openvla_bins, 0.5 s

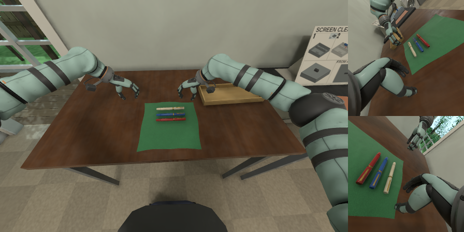R 63 -92 572, -1 61 79, -94 -28 20, 40, tips 12 13 104, 18 65 105, 4 66 105. L -207 -90 544, 0 61 79, -96 21 -17, 40, tips 12 -14 105, 17 -66 105, 3 -66 105. Base. Head -2 38. Camera 454, 1 -61 -80

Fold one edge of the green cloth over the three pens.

146 128 141 129 90 77 127 128 128 128 128 128 128 128 128 128 194 130 157 128 150 159 126 128 128 128 128 128 128 128 128 128 128 128 128 128 128
